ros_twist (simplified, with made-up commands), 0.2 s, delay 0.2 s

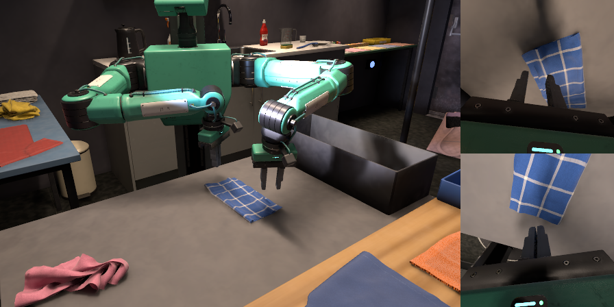R 472 74 79, -7 3 -100, 81 -58 -8, 2. L 641 214 80, -18 -1 -98, -4 -100 2, 30. Base. Camera 1457 23 534, -91 9 -40, 10 99 -2

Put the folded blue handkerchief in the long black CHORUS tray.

right_twist: {linear: {x: 0.012, y: -0.012, z: 0.004}, angular: {x: 0.01, y: -0.02, z: 0.09}}
right_gripper: {position: 0.006}
left_twist: {linear: {x: -0.009, y: 0.010, z: 0.003}, angular: {x: 0.03, y: -0.06, z: -0.07}}
left_gripper: {position: 0.030}
cmd_vel: {linear: {x: 0.000, y: 0.000}, angular: {z: 0.00}}
